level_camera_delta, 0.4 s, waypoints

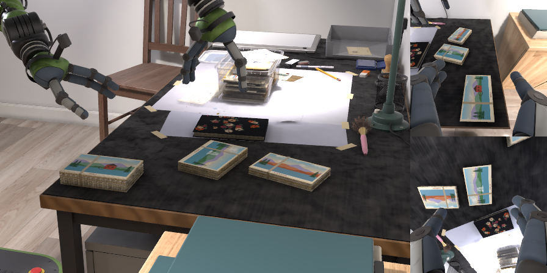R 23 348 1218, 0 100 0, -87 0 50, 116, tips 0 -67 146, 12 66 147, -12 66 147. L -220 368 1138, 84 50 -21, -28 7 -96, 116, tips 0 67 146, 12 -66 147, -12 -66 147. Camera 544, 0 37 93, 100 0 0

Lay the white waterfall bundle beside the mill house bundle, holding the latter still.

R500613500500500500501t500500500i500500500m500500500 L500612500500500500501t500500500i500500500m500500500
